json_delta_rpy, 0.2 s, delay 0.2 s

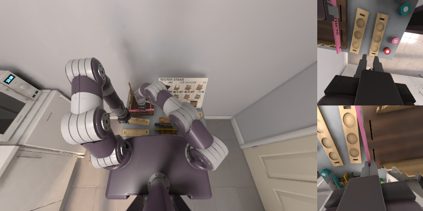R 434 130 114, 0 -1 -100, 100 4 0, 5. L 300 234 188, -1 0 -100, -100 -1 1, 22. Base. Head 0 60. Camera 9 2 923, 50 0 -87, 0 -100 0

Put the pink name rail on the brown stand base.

{"right": {"position": {"x": 4.0, "y": 2.8, "z": -7.4}, "rotation": {"roll": 0.1, "pitch": 0.0, "yaw": -0.5}, "grip": 0.00}}
